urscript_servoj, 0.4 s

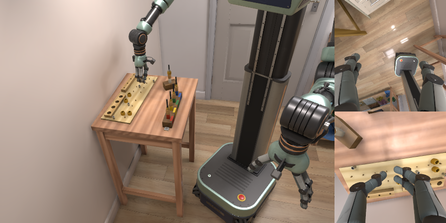R joints -33 55 91 57 -55 -23, 266 -513 117, 4 4 -100, 92 38 5, 14, tips 0 -16 146, 12 16 147, -12 15 146. L joints 22 15 86 15 -108 89, 525 334 268, 0 0 -100, 0 -100 0, 126, tips 0 75 145, 12 -74 147, -12 -74 147. Torso joints 938. Base. Camera 972 410 850, -52 -56 -65, -69 72 -6
servoj([-0.5706, 0.9561, 1.5854, 0.9903, -0.9621, -0.3958]) # right
rq_move(226) # right
set_thumb([0.000, -0.016, 0.146]) # right
set_index([0.012, 0.016, 0.147]) # right
set_middle([-0.012, 0.015, 0.146]) # right
servoj([0.3855, 0.2655, 1.5051, 0.2605, -1.8930, 1.5529]) # left
rq_move(0) # left
set_thumb([0.000, 0.075, 0.145]) # left
set_index([0.012, -0.074, 0.147]) # left
set_middle([-0.012, -0.074, 0.147]) # left
set_torso([0.938])
set_base([0.000, 0.000, 0.0000])

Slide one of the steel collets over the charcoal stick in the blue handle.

servoj([-0.7055, 0.9408, 1.4241, 1.0802, -0.7318, -0.2833]) # right
rq_move(225) # right
set_thumb([0.000, -0.017, 0.146]) # right
servoj([0.3871, 0.2648, 1.5022, 0.2592, -1.8923, 1.5520]) # left
set_base([0.000, 0.000, -0.0003])
